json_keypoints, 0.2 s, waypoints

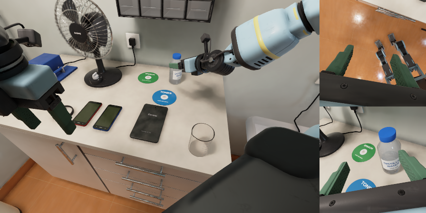R 634 -435 162, 92 1 -39, 0 -100 -3, 92. L 431 44 247, 3 -4 -100, -65 -76 2, 70. Camera 161 -42 472, 63 -37 -68, -51 -86 0
{"right": {"points": [523.9, -436.7, 209.1, 634.1, -379.0, 163.5, 634.5, -491.0, 160.5]}, "left": {"points": [428.3, 49.0, 366.5, 401.9, 9.8, 247.4, 460.9, 77.8, 245.9]}}

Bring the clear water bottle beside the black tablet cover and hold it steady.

{"right": {"points": [535.9, -426.6, 196.9, 655.4, -386.8, 156.0, 639.5, -497.6, 154.8]}, "left": {"points": [436.2, 21.8, 371.7, 406.0, -11.3, 251.6, 466.7, 55.2, 251.7]}}
